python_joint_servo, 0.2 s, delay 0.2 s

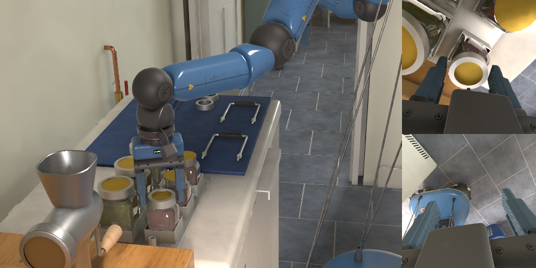R joints 18 15 88 0 -103 -18, 506 -351 86, 0 0 -100, 0 -100 0, 94. L joints 80 33 62 0 -95 -124, 178 754 93, 0 0 -100, -70 -72 0, 63. Torso joints 799. Base. Camera -558 1522 677, 58 -71 -40, -79 -62 -5
right.servo_j([0.309, 0.263, 1.538, 0.000, -1.801, -0.309])
right.gripper.move(0.094)
left.servo_j([1.391, 0.571, 1.078, -0.001, -1.650, -2.160])
left.gripper.move(0.063)
torso.move(0.799)
base.move(0.000, 0.000, 0.000)

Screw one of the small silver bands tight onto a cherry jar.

left.servo_j([1.391, 0.573, 1.075, 0.000, -1.650, -1.334])
